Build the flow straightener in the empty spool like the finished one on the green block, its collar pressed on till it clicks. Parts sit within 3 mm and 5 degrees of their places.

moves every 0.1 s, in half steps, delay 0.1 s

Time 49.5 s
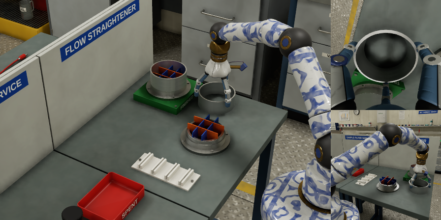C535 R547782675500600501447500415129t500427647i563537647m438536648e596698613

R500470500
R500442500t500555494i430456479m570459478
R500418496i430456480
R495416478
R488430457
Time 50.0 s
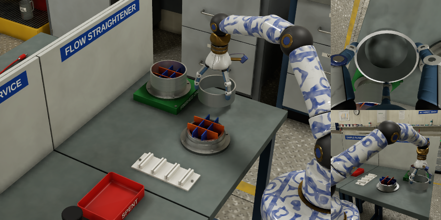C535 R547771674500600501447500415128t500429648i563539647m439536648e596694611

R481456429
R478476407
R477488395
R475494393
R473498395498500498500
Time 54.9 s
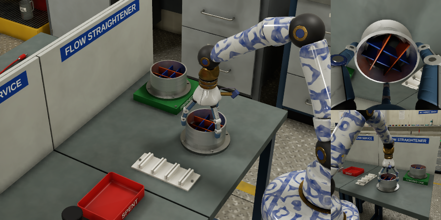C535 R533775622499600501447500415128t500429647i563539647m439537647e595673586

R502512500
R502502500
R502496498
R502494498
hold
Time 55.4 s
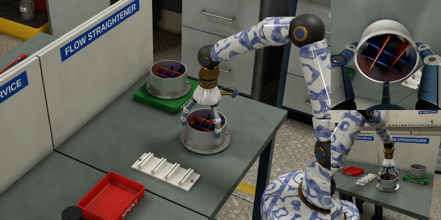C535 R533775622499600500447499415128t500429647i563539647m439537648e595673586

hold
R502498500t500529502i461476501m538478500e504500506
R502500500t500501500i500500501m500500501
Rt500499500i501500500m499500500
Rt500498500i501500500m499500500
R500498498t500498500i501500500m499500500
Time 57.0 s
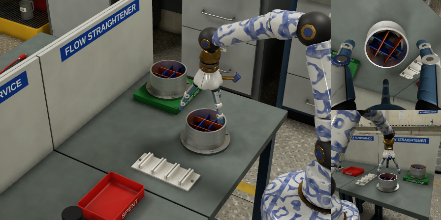C535 R534758621499600501446500416142t500418647i571541647m429541647e599669580

R500474500
R500488500
hold
hold
hold
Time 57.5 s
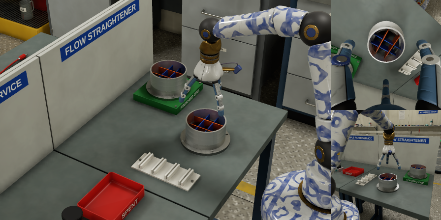C535 R533752621499600501446500416142t500418647i571541647m429541647e600668578

hold
hold
hold
hold
hold
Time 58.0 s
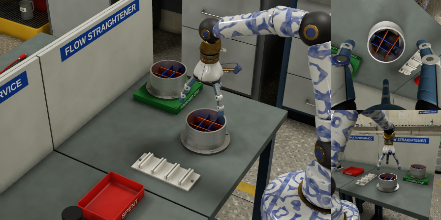C535 R533752621499600500446500416142t500418647i571541647m429541647e600668579

hold
hold
hold
hold
hold
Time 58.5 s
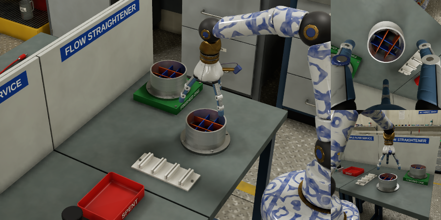C535 R533752621499600500446500416142t500418647i571541647m429541647e600668579

done
